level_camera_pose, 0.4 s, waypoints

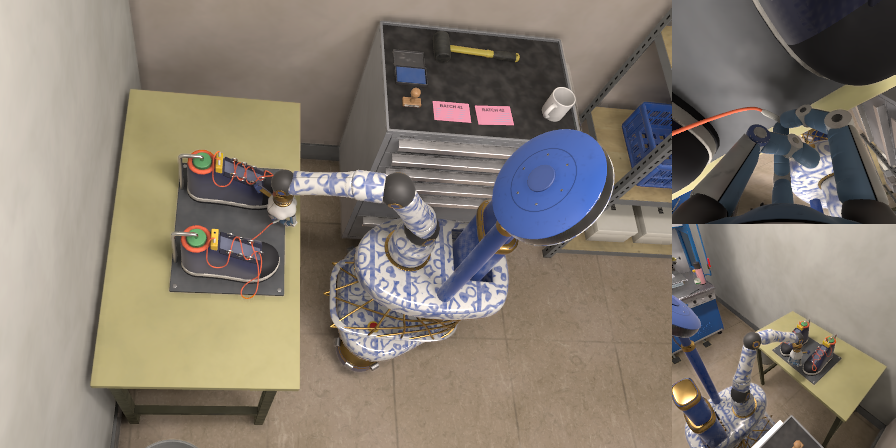R 151 1929 948, 6 100 3, 89 -6 45, 12, tips 0 28 103, 7 0 134, -7 0 134. Base. Camera 1962, 15 89 44, 99 -17 0
R538982487506600503589494545012t500500500i500500500m500500500 B500500500

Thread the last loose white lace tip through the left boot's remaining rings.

R532987481506600503590494543009i488498492m512498493
